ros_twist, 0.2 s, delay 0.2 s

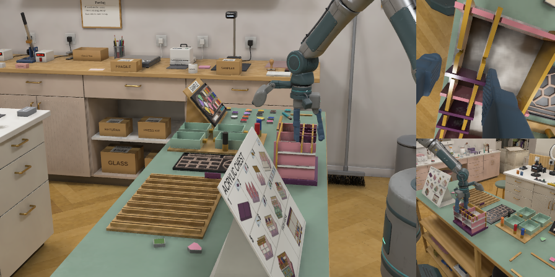R 453 -301 992, 0 0 -100, 99 12 -1, 60. Base. Camera 203 1395 1522, 30 -91 -30, -95 -31 -1

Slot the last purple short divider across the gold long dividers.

twist: {linear: {x: 0.042, y: 0.019, z: 0.112}, angular: {x: 0.01, y: 0.01, z: 0.00}}
gripper: {position: 0.063}
cmd_vel: {linear: {x: 0.000, y: 0.000}, angular: {z: 0.00}}
